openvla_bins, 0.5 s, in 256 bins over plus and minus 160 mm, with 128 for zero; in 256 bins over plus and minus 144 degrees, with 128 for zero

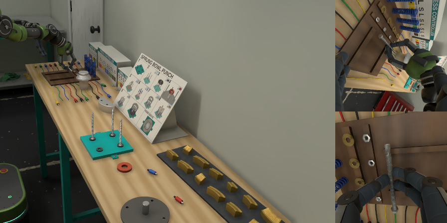R -582 -260 2043, 4 86 51, -85 30 -44, 2, tips 0 -10 144, 12 9 146, -12 10 146. L -697 -390 2054, 68 73 3, 65 -59 -48, 126, tips 0 75 145, 12 -74 147, -12 -74 147. Base. Camera 783, 9 -89 -44

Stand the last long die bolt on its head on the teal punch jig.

132 80 104 128 128 128 0 128 128 128 128 128 128 128 128 128 128 128 128 128 128 128 255 128 128 128 128 128 128 128 128 128 128 128 128
